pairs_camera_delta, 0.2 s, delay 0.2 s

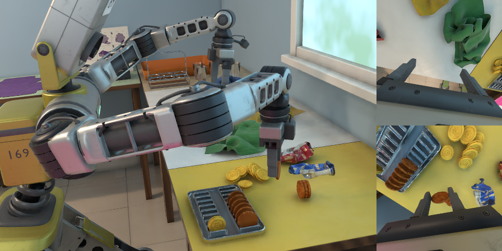R 203 97 920, 8 93 35, 36 -35 86, 42. L 104 -142 1315, -6 94 32, 21 33 -92, 110. Base. Camera 514, -7 -93 -35

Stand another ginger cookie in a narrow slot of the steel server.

R: position x=-49 y=+4 z=+0 rotation rx=+2.1 ry=+30.9 rz=+11.8 grip=-3 | L: position x=+0 y=+0 z=+0 | base forward=+0 left=+0 turn_left=+0.0
